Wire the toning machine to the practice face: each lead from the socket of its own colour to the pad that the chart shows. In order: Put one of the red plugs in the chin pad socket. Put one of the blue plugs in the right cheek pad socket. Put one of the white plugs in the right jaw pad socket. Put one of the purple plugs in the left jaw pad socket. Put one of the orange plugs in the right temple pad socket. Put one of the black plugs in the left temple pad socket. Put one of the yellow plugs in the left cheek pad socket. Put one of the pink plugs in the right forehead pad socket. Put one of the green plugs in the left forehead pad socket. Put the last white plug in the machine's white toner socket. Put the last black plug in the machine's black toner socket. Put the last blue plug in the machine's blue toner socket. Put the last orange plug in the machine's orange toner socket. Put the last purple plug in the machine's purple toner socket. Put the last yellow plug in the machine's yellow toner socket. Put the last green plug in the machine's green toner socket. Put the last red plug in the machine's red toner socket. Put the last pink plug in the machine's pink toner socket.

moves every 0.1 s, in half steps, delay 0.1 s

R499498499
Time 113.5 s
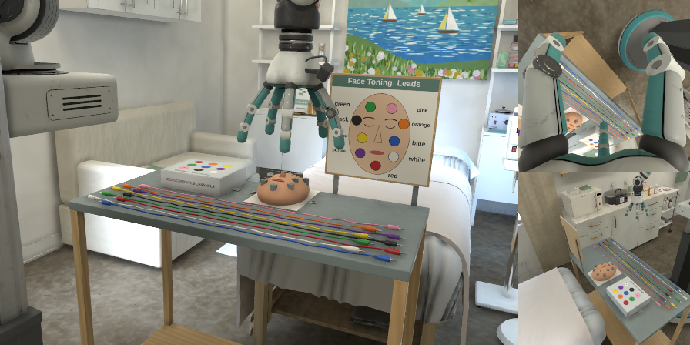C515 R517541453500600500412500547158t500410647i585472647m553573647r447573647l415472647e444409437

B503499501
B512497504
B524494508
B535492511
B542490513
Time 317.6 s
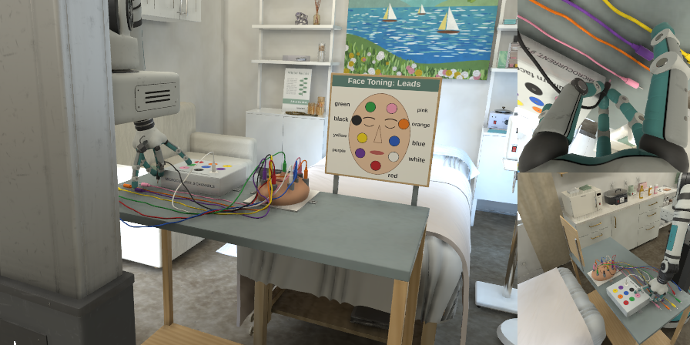C515 R420597600520597516439500579008t500488646i595469642m507510646r492509646l405469642e417451536

R486428486t500508496i495502503m496494497r502495497l505502502
R490400487r503495497l505502502
R498392493500504500500t500508495m496493496l504501502
R510402496499512501500t500509494i498501501m496492495r504494496
R534438499496534507500
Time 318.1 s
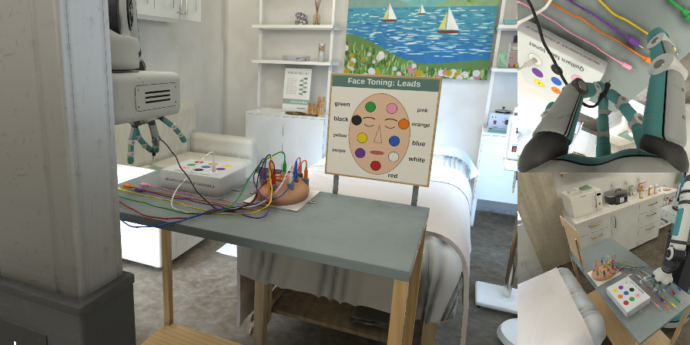C515 R419574598521597515442500581008t500488646i591471644m507510646r492509646l410471645e417434526

R558472503495558511500
R577492507495576514500
R585496510496586516500
R589498505498590517500
R588498504502590518500
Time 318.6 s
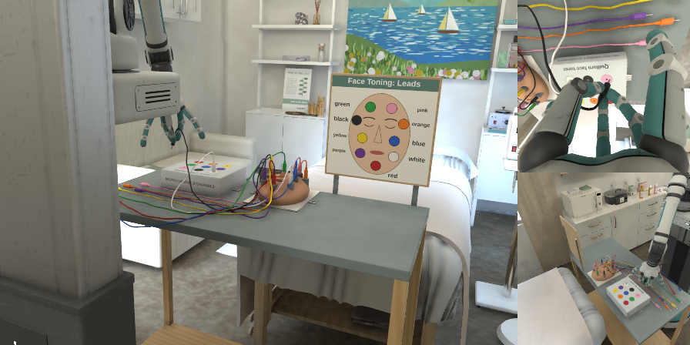C515 R439571600512599499509500600008t500488646i590471645m507510646r492509646l411471645e430436529

R585500504505584515500
R575508503507574513500i499500500r505495497
R552532500506552508500
R528552499504528504500
R510556498501512501500
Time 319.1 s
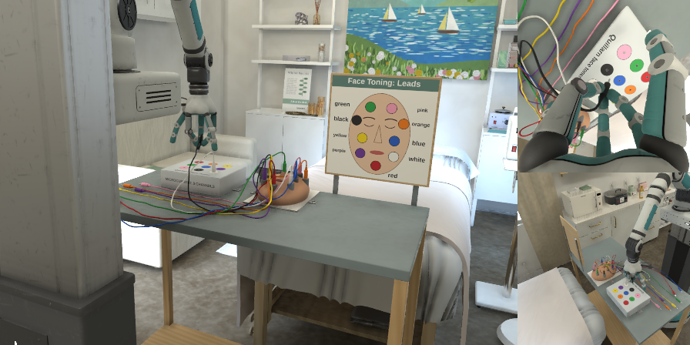C515 R455578601500600500562500579008t500488646i589471645m508510646r493509646l411471645e442442531

R504544499
R503522497
R501506496
Rt500509496m494493495r504494496
hold
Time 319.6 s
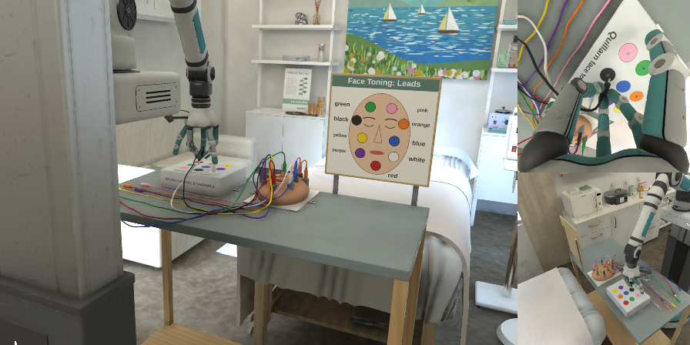C515 R455584601500600500563500578008t500488646i589471645m508510646r493509646l411471645e443446533

hold
hold
hold
R500508494t500507496m496494496r504495497
R500518492r504496497
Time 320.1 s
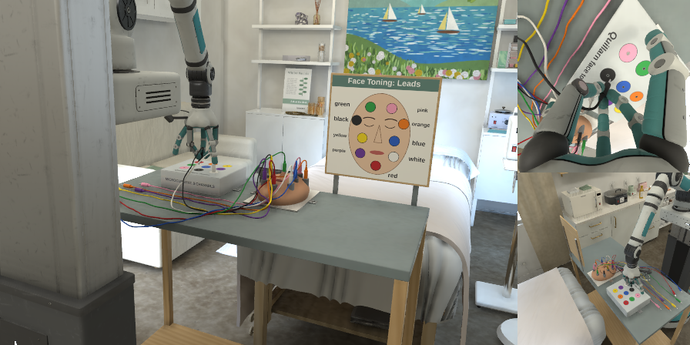C515 R455585601500600500563500578008t500488646i589471645m507510646r492509646l411471645e443446534

R501520493t500506497m496495497r504497497
R501514496
R496504501t500505497m496495497r503497497
R492498506
R489498509i501500500r503497498l499500500
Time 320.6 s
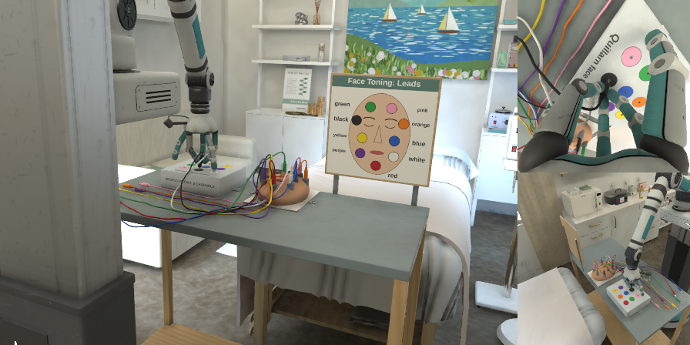C515 R454588601500600500563500578008t500488646i589471645m507510647r493510646l411471645e443449535

R490500510i502499499l498500499
hold
R499498499t500504498i502499499m497496497
Rr503496498l499499499
Rl499499499
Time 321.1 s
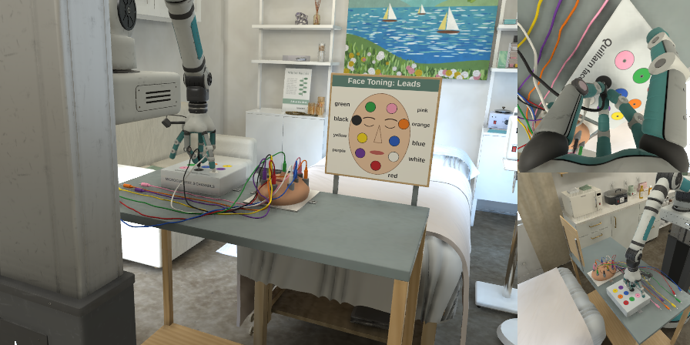C515 R453589603500600500563500578008t500489646i592470644m507510646r493510646l409470644e442449536

hold
hold
R501498499
Rt500511493i504499498m493491494r507491494l496499498
Rt500521485m488484487r512483487
Rt500528478i501500499m484478480r516478480l499500500
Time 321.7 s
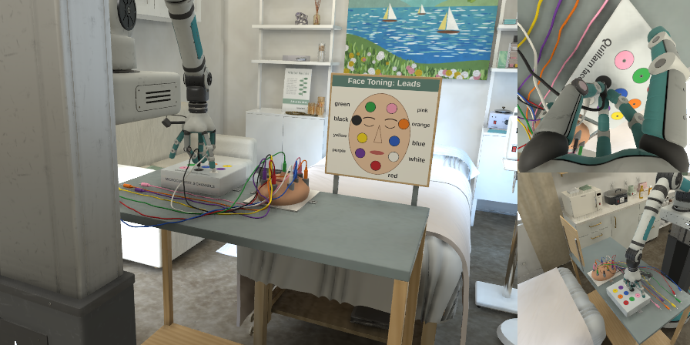C515 R453589603500600500563500578006t500490645i595469642m506509646r493509646l406469642e442449536

R501506499i497501501r516478480l502501502
R500514497i496501502l504502502
R500518494i497501502l504501502
R500520494i497501502l503501501
R501524493
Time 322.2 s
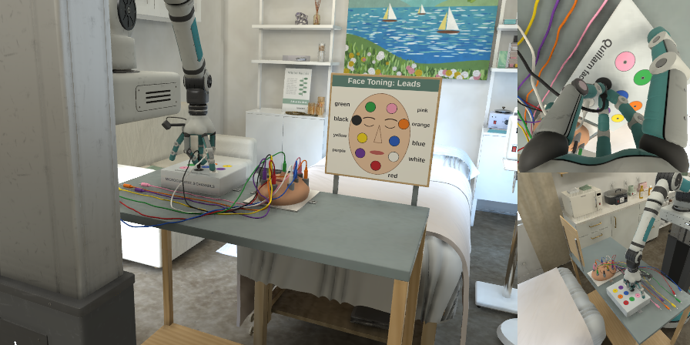C515 R453591603500600501563499578005t500490645i591471644m506509645r493509646l409471644e442451536

R500528492
hold
R501520493
hold
hold
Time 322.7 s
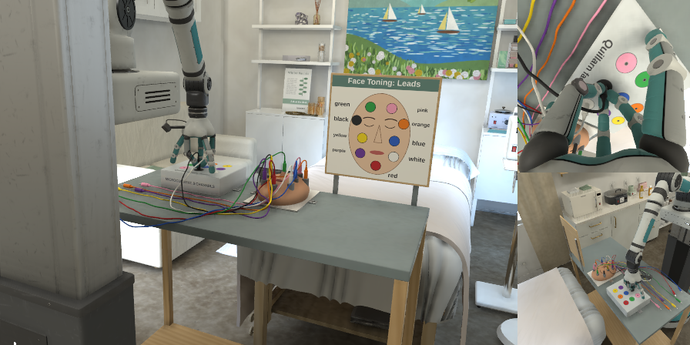C515 R453592603500600501563499578005t500490645i589471645m506509645r493509645l410471644e442452537

R501508496
R500498497m485479482r515479482
R500498497t500519486i506498497m489485488r511485488l495498498
R500498497t500504496i513496492m498497496r503497496l485495491
Rt500493501i516495490m504505501r497505501l482494489
Rt500491502i518494487m505507501r496506501l485495489
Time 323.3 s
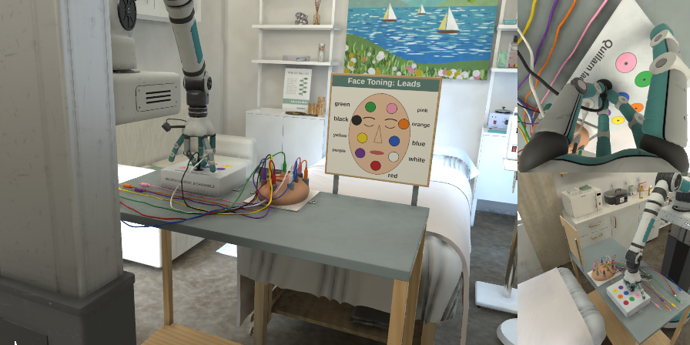C515 R453592603500600500563500578009t500488645i601467639m507510645r492510645l397467638e442452537

Rt500491502i512496491m505507502r496506501l490497492
Rt500496501i507498494m503503501l494498495
Rr499501501
Rt500501500m500499500
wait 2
R501480499
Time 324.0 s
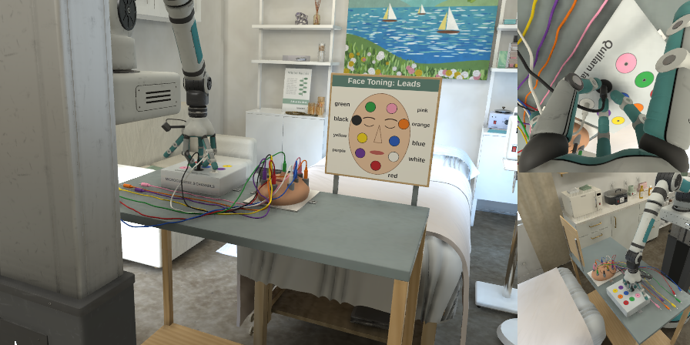C515 R453592603500600500563500578023t500481646i613464629m511515646r488516647l388463630e442452537

R500456497
R497430492
R487418482
R462436461500504500500
R437466436499506501500
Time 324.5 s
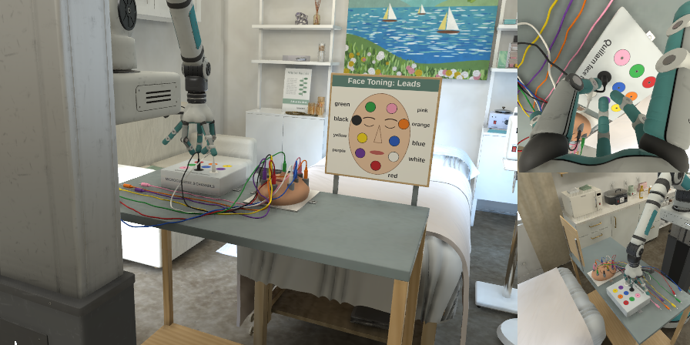C515 R449576599500600501564499577022t500481646i613464629m511515646r488515647l388463630e439438529

R419490422499508501500
R412502415500508500500
R412512413500508500500
R412520413499508501500
R415530415499506501500
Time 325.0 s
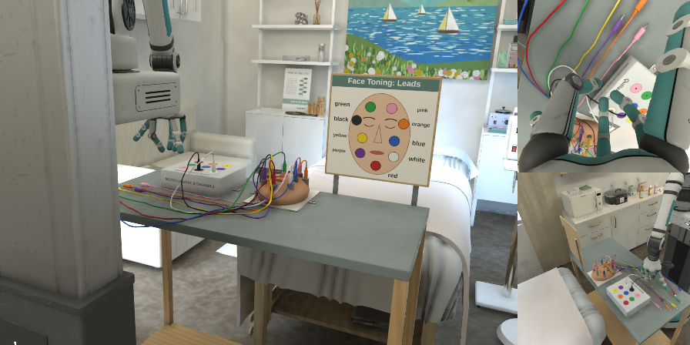C515 R427577579500600501569499572022t500481646i613464629m511515646r488515647l388463630e427428522

R416538417500504500500
R419548420500504500500
R421554421499506501500
R426560426
R434562433501504501500
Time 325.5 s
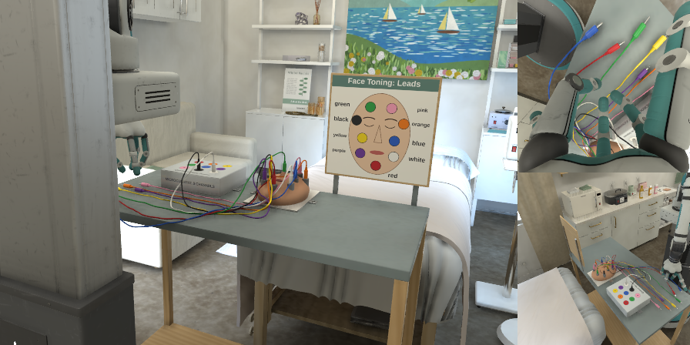C515 R405589558501600500573500569022t500481646i613464629m511515646r488515647l388463630e411432523

R451550450501502501500
R470532465
R487514485
R497502494
hold
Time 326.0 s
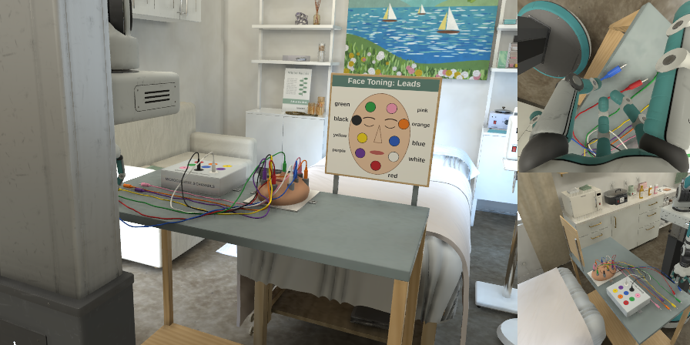C515 R395599549500600500573500568022t500481646i613464629m511515646r488515647l388463630e404438525

hold
R490510507t500501500m499499500r501499499
R482524516t500502499i499500500m499499499r502497498
R482536516t500506497i497501503m497496498r504495497l502501502
R487538510t500501500i500500499m499500500r501500500l500500499
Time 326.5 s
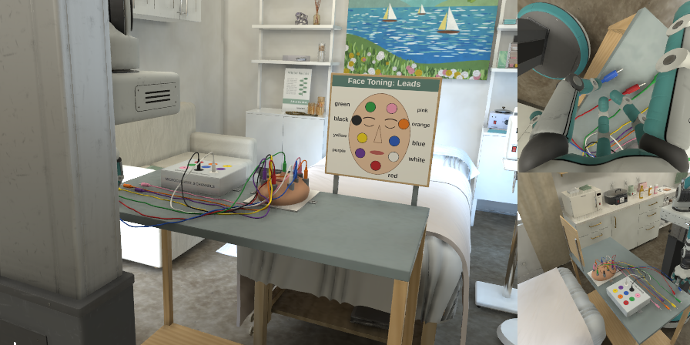C515 R392603551500600500573500568019t500482646i612464630m511514646r490514646l388464630e401443528

R494532503t500502499i499500501m499498499r501499499l501500500
R499520499t500503499i496501504m498497499r502498499l503501502
Rt500504498i494502505m498497498l505502504
R501500499i494502505l505502504
Ri494502505r501498499l503501502
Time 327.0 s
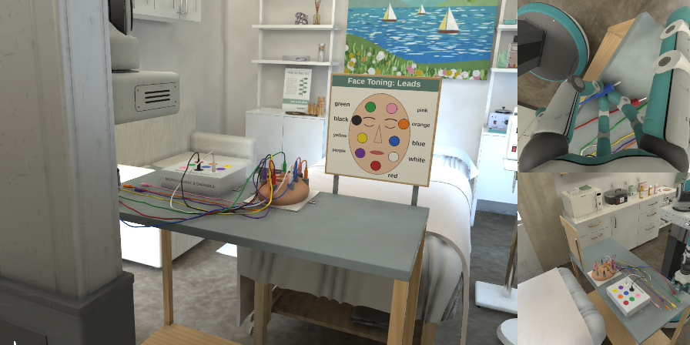C515 R391609552500600500573500568012t500486644i606466635m508511644r492511645l397467638e400447530

Ri494502504l501500501
Ri496501503m499499500
hold
Ri497501502l499500499
Ri499500501m499498499
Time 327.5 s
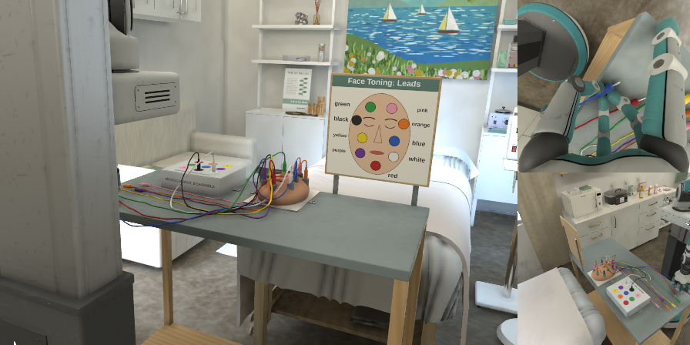C515 R391609552500600500573500568011t500487644i600467640m508511645r492511644l401468640e400447530

hold
Ri500501500
Ri500501500
hold
Ri498500501
hold
Ri498500501
Ri498501501
Ri498501501
Ri498501501
Ri497501501m500498499
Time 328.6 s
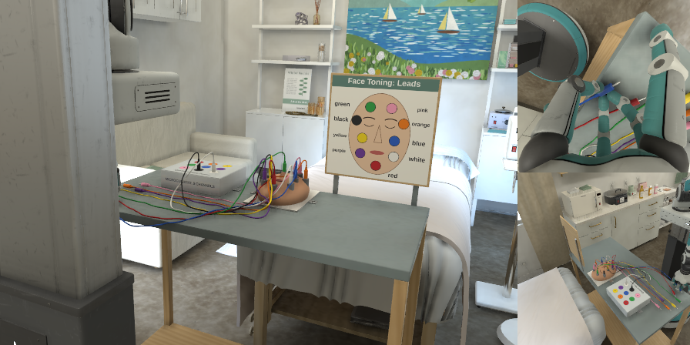C515 R391609552500600500573500568011t500487644i594470643m508511645r492511644l405469643e400447530

hold
Ri497501501
Ri497501501
hold
Rm500499500l497499498
Rt500501500i501500500m500499500r500499500l499500499
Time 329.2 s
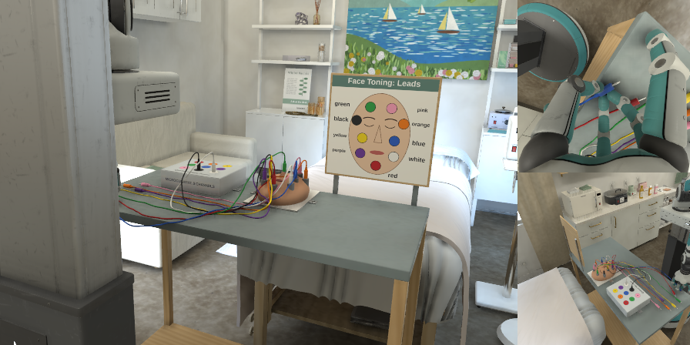C515 R391609552500600500573500568011t500486644i589471645m508511644r492511644l405469643e400447530

R500494497t500499500m500501500r500501500l499500500
R501474496
R505454491l498499499
R517450480t500499501i507497496m501501501r498501501l494498496
R525460471t500497501i513495492m502502501r498502501l489496492
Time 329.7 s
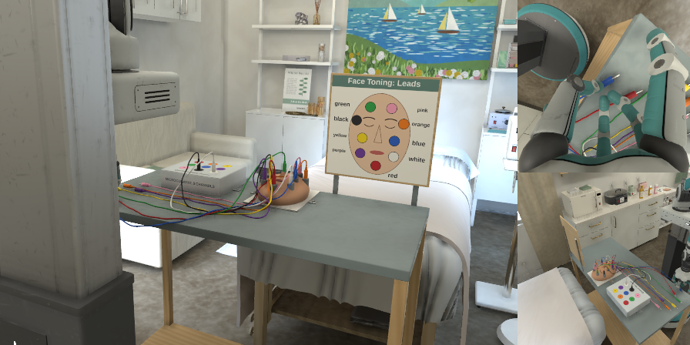C515 R392602551500600501573500568013t500485644i592470644m508512645r492512645l403469642e402440526

R518478478t500497502i515495491m502503502r497503502l492497494
Rt500497501i513496491m502503501l489496491
Rt500498501i509497492l492497493
Ri506498495
R500500500t500501500i504499496m500500501r500499500l496499496
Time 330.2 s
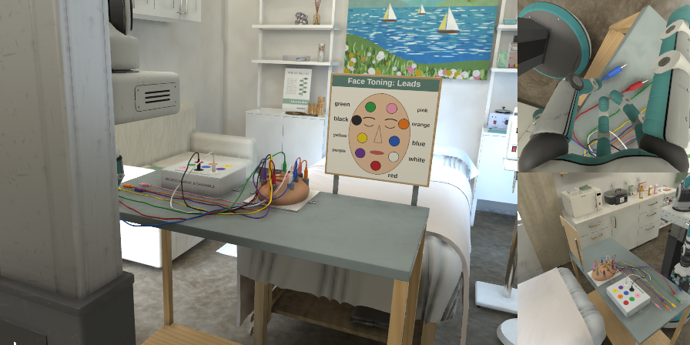C515 R395599548500600500573500568021t500481646i609464632m511515646r489514646l389464631e403437525

R492508509t500502499i503499497m499499499r501498499l498500498
R481522517500498500500t500501500i503499497m499500500r501500500l498499498
R481534517t500501499m499499499r501499499l498499498
R486540512500498500500t500504498i501500499m498497498r502497498l500500499
R494534503t500505498i496501503m497496498r503496498l504502504
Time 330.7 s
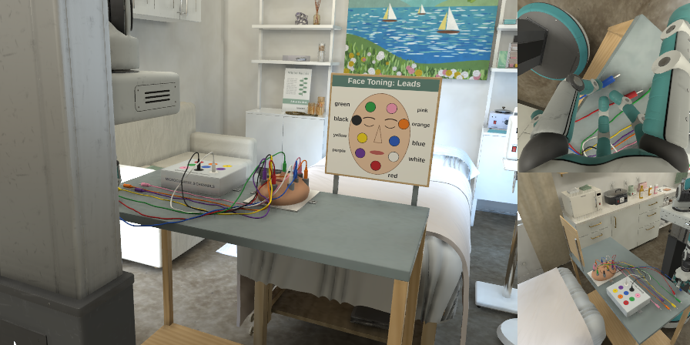C515 R390607552500600500572500569014t500485645i609465633m509513645r491512645l391464633e400445529

R499522499i494502505l507502505
R501508499t500502499i494502504l506502505
R501500499t500495503i510497491m503503503r497504503l494498494
Rt500496502i511496490m503503502r497503502l491497492
Rt500501500i509497492m500499500r500499500l495498495
